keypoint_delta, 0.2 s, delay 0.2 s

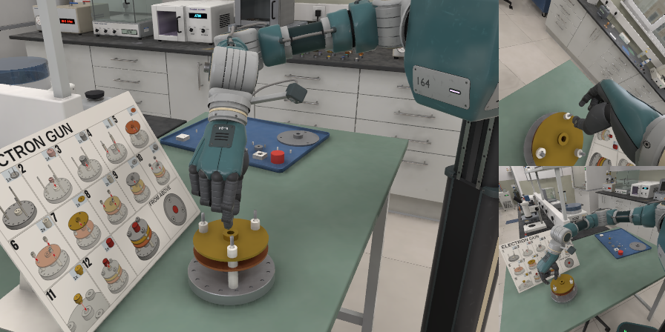R -31 363 631, 0 100 -1, -19 -1 -98, 13, tips 15 27 124, 15 67 126, 6 43 74, -10 40 66, -21 39 60. Base. Camera 523, 0 41 91, 100 1 0

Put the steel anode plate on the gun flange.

R500500500510501549490500451t500463500i500537499m500500500r500500499l500500500 B500500500
